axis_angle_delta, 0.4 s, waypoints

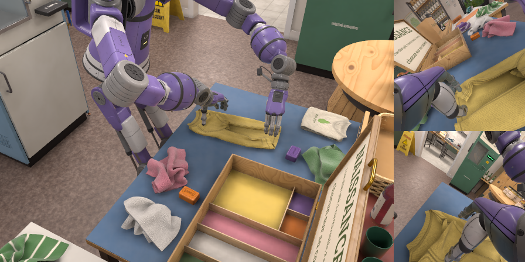R 350 -46 859, 1 10 -99, 16 98 10, 89, tips 15 -3 125, 21 96 127, 4 104 126, -13 100 122. L 566 -7 855, 1 -3 -100, -22 98 -3, 40, tips 16 -28 124, 20 -79 126, 4 -87 125, -12 -91 121. Base. Camera 765 -1006 1699, -33 67 -66, 89 45 0

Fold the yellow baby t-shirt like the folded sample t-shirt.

right position: -0.7 -2.1 1.0; rotation: -0.20 0.09 -0.98 10.8; gripper: 8.3; thumb: 0.0 0.2 -0.1; index: 0.0 0.0 -0.2; middle: 0.0 -0.8 -0.1; ring: 0.0 -0.5 0.0
left position: -3.4 3.2 1.8; rotation: 0.04 0.03 1.00 12.6; gripper: 6.6; thumb: -0.1 2.2 0.1; index: 0.1 -0.9 -0.1; middle: 0.0 -0.2 0.0; ring: 0.0 0.3 0.0
